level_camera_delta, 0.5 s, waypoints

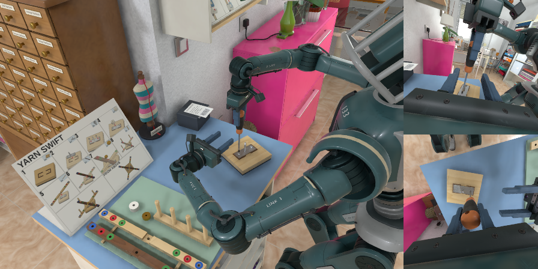R 96 697 914, 0 100 1, -56 1 -83, 33. L 35 728 849, 71 -2 71, 71 0 -71, 50. Base. Camera 909, -4 64 77, 100 6 0

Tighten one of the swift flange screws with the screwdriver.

R498509498500557500467 L500500500500499500501 B500500500
